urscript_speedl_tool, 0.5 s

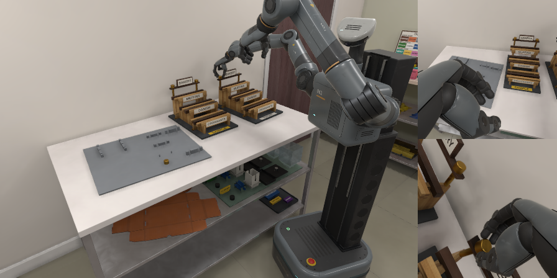R 64 509 1809, 3 99 16, -91 -4 42, 22, tips 16 30 123, 25 67 123, 6 69 125, -13 41 62. L 162 206 981, 30 85 44, 90 -10 -42, 29, tips 17 -24 123, 26 -70 125, 6 -70 124, -15 -70 121. Base. Camera 728, -1 48 88, 100 3 0

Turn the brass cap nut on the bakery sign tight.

speedl(in_tool([-0.001, -0.002, -0.001, -0.14, 0.03, -0.80]), a=5) # right
rq_move(210) # right
set_thumb([0.000, 0.003, 0.001]) # right
set_index([0.000, -0.004, 0.002]) # right
set_middle([0.000, -0.010, -0.001]) # right
set_ring([0.000, 0.000, 0.009]) # right
speedl(in_tool([0.000, 0.000, 0.000, 0.00, 0.00, 0.00]), a=5) # left
rq_move(178) # left
set_thumb([0.000, 0.000, 0.000]) # left
set_index([0.000, 0.000, 0.000]) # left
set_middle([0.000, 0.000, 0.000]) # left
set_ring([0.000, 0.000, 0.000]) # left
set_base([0.000, 0.000, 0.000])
